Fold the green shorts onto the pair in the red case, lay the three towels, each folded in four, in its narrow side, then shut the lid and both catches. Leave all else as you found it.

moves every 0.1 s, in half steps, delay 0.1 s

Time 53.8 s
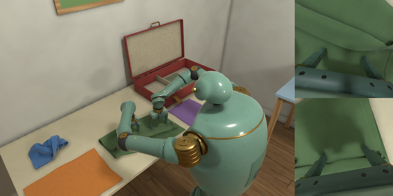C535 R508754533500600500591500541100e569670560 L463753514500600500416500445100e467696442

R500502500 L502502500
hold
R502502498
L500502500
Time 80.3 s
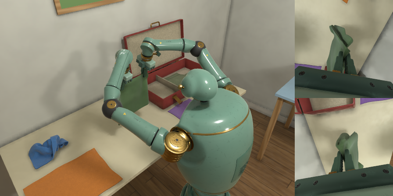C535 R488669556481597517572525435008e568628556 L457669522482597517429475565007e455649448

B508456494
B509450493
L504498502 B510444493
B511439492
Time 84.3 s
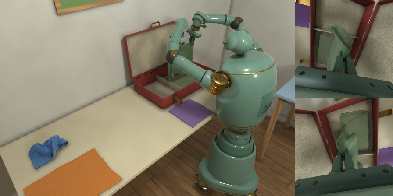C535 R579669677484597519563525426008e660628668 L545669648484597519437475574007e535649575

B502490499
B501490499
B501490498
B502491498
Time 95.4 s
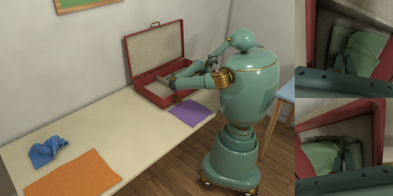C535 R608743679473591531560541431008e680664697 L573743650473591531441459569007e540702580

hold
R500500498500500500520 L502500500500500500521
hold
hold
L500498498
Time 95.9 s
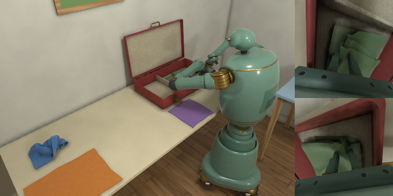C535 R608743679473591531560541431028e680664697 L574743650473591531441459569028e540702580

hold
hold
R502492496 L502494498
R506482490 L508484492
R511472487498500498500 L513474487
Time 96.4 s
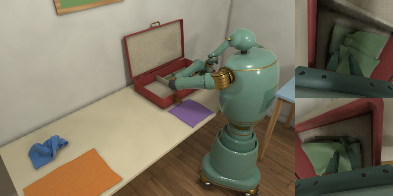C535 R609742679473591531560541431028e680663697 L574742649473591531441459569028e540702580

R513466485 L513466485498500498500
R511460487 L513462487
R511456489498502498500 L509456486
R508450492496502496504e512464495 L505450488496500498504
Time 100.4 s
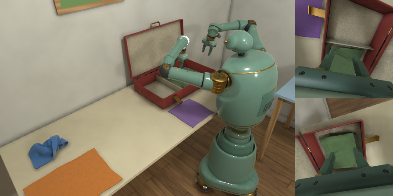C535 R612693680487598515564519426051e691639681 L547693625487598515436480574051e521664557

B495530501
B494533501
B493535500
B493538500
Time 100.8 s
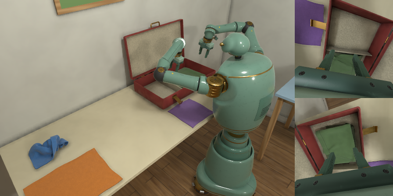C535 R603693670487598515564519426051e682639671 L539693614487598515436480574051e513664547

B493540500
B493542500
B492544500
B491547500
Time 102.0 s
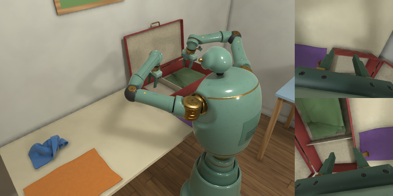C535 R562693620487598514564519426051e641639621 L498693565487598515436480574051e472664497

B490559500
B490559500
B489561500
B489561500
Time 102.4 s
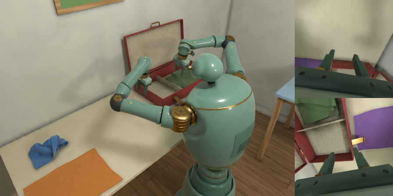C535 R545693600487598515564519426051e624639601 L481693544487598515436480574051e455664476

B489561500
B489560501
B489561501
B489561500
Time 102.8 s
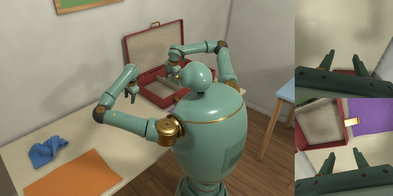C535 R527693578487598515564520426051e607639580 L463693522487598515436480574051e438664454

B489562500
B489561501
B489560501
B489559500
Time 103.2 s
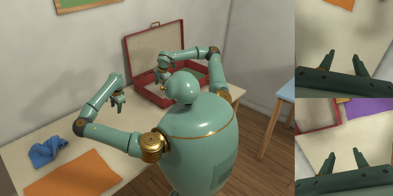C535 R509693556487598515564520426051e589639558 L446693501487598515436480574051e420664433

B489559500
B490559500
B490557500
B490555501
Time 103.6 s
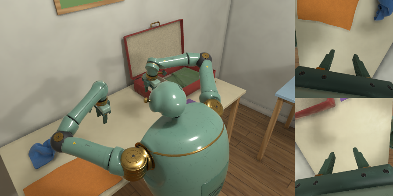C535 R493693536487598515564520426051e572639537 L429693480487598515436480574051e403664412

B490554501
B490553500
B491552500
B491551500
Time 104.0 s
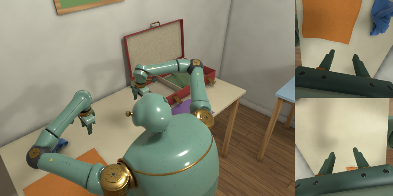C535 R477693516487598515565520426051e556639518 L413693460487598515435480574051e388664393

B491548500
B492546500
B492544501
B492543501
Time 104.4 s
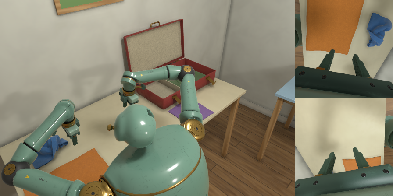C535 R463693499487598515565520426051e542639501 L399693443487598515435480574051e374664375

B493540500
B493538500
B494536500
B494533500
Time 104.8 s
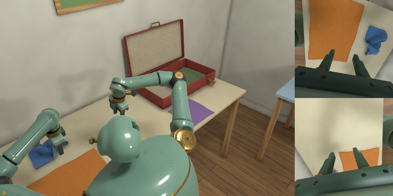C535 R451693485487598514565520426051e530639487 L387693429487598515435480574051e362664361

B494531500
B495529500
B496526500
B496523500
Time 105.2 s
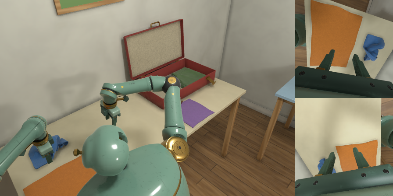C535 R442693474487598515565520426051e521639476 L379693418487598515435480574051e353664350

B496520500
B497518500
B497515501
B498512500
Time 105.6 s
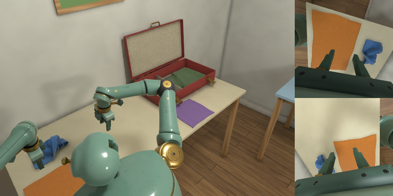C535 R436693466487598515565520426051e515639469 L373693410487598515435480574051e347664342

B499509500
B499506500
hold
hold
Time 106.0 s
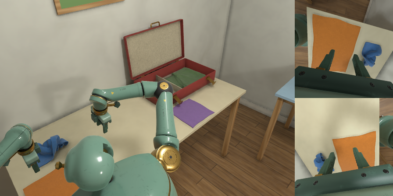C535 R433693463487598514565520426051e513639465 L370693407487598515435480574051e344664339

hold
hold
hold
R494518492498500498500 L494518494498500498500
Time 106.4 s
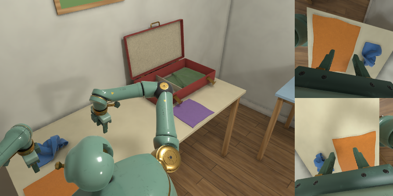C535 R433693463487598514565520426051e513639465 L370693407487598515435480574051e344664339

R487538485 L489540489
R481552483496500498500 L483552485496500498500
R479556481494500496500 L483556483494500496500
R479562479494500496500 L483562483494500496500
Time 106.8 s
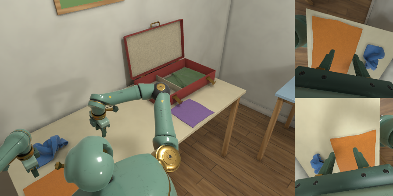C535 R431700461488599513565517426051e509642467 L367701405489598513435483574051e343670337

R477566477496500496500 L481568483494500496500
R479570477494500496500 L481570481494500496500e497556478
R479572477492500494500 L483572481494500494500e501558480
R481572481494500494500 L485572485492500494500e503552482
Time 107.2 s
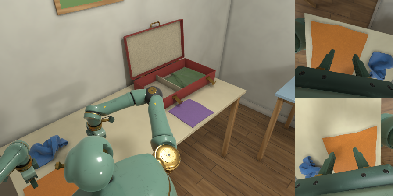C535 R426715456493599508565511425051e500649469 L363715401493599509435489575051e342681332

R485572485494500496500 L485570487492502496500
R489572487492502496500 L489570487492502496500
R491568490492502496500 L492568492494500494500
R494562494494500496500 L496562494494500496500
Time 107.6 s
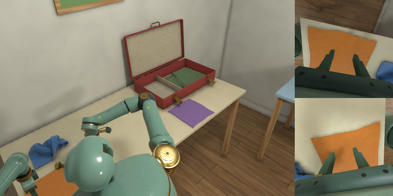C535 R422731452497600503565504424051e491658469 L360732399497600503435496576051e343691328

R498560496 L500556496496500498500
R502554498498500498500 L500550498
R502548498e490522500 L502546500
R500542500 L500540500500500500500
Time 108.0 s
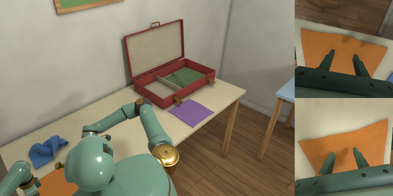C535 R421745451500600500565500424051e487666470 L359745398500600500435500576051e345699328

R500536500 L500534498
R500530500 L502528498
R500522500 L502522500
R500512500 L500512500
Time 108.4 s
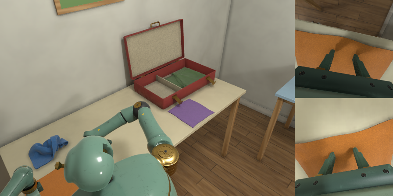C535 R421753451501600500565499424051e486671469 L359753398500600500435500576051e347704327

hold
R502500498
hold
R500500500 L500500500
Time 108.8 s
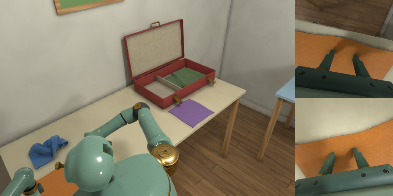C535 R421755451500600500565499424051e486672469 L359754398500600500435500576051e347705327

R498502502 L498504502
R498506504 L498508502
R498508502 L500506502
R500506500 L500504500
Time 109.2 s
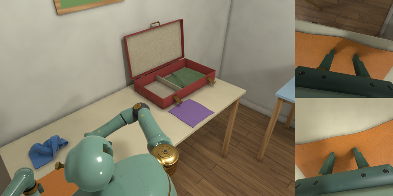C535 R421756452500600500565499424051e485672469 L359755398500600500435500576051e347705327

R500506500 L500506498500500500497
L500506500
L500506500
hold
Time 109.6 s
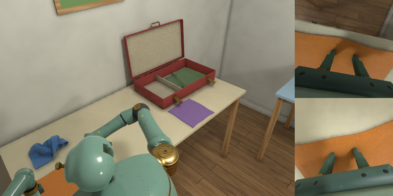C535 R421757452500600500565500424050e485673469 L359756398500600500435500576048e348706327

R500506500
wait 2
R500506500500500500490 L500506500500500500493
R500506500500500500490
R500504500500500500490 L500504500
R502506500500500500503
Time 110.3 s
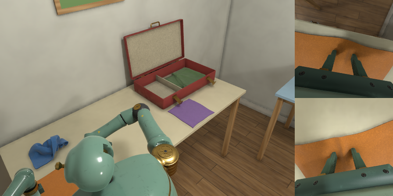C535 R421757452500600500565500424041e485673469 L359756398500600500435499576041e348706327

R502506500500500500495 L500506498500500500494
R502504500500500500490
R502506500500500500497
R500506500500500500504
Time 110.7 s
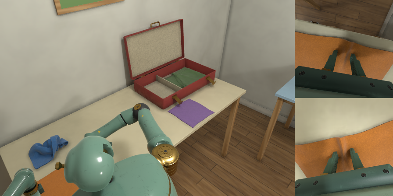C535 R421757452500600500565500424034e485673469 L359756398500600501435499576036e348706327

R500506500500500500495 L500504498498500500493
hold
L500506500
R502504500
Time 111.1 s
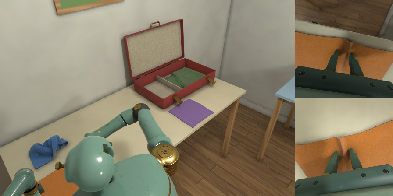C535 R421757452499600500565500424030e485673469 L359756398500600500435500576029e348706327

R502506500500500498492 L500506500500500500493
hold
R500506500500500500494 L500506498500500500494
hold
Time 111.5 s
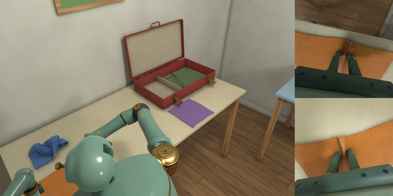C535 R421757452500600500565500424018e485673469 L359756398500600500435499576017e348706327

R502506500500500500492 L500504498498500500492
hold
R502506500500500500497 L500506500500500498496
hold
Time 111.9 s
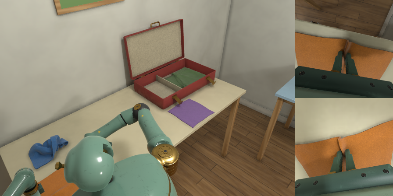C535 R421757452500600500565500424007e485673469 L359756398500600500435500576006e348706327

hold
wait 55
R500494500 L500494498
R500482500 L500480498
R500468500500500498495 L502468500
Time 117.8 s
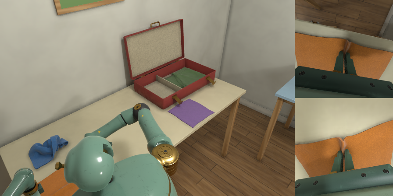C535 R421756452500600500565500424006e485673469 L359755398500600500435500576005e347705327

R502460500 L502460500500500502500
R502456498 L500458500
R500454500 L498454500498500500500
R500450500 L500448500
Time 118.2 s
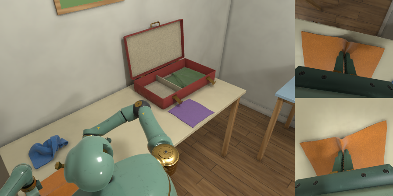C535 R421748452500600500565500424004e487668470 L359748398500600500435499576005e346700328

R500448498 L500446500
R500446498498500500500 L500446500
R498444500500500500500 L500446502500500500500
R498446502504500504500 L500446504504500504500
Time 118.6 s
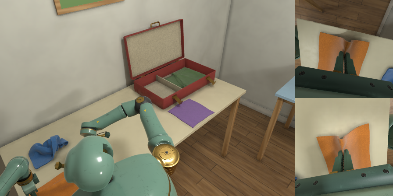C535 R421737452500600500565500424004e488661469 L359736398500600500435500576005e344692329

R496446504510500508500 L498446504510500508500
R494448508512500509500 L494448506511500511500
R492450510514500509500 L492450510511500511500
R489456511512500509500 L489454513512500509500e498486502
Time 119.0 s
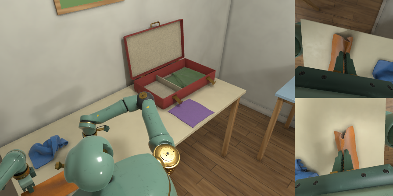C535 R420725453495600506565508425004e491655469 L358724399494600506435492575005e342685329

R489456513512500509500 L489456513512500509500
R489462513510500508500 L489462513510500508500
R489466513510500508500 L489466513508500508500
R489470511508500506500e504476492 L491470512508500506500
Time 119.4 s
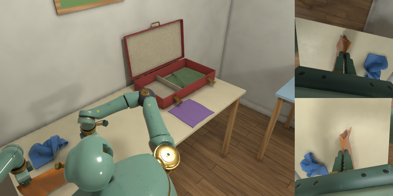C535 R417715455489598514564518426004e493650467 L356715402488598514436481574005e342682329

R492476510508500506500e500484494 L494476508508500504500
R496484504e502494498 L496486504504500504500
Re504498500
hold
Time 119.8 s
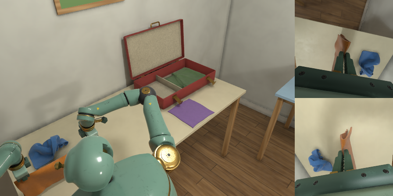C535 R416710457485597519563524427004e494646466 L354709404484597518437476574005e342680329

hold
hold
hold
R500500500
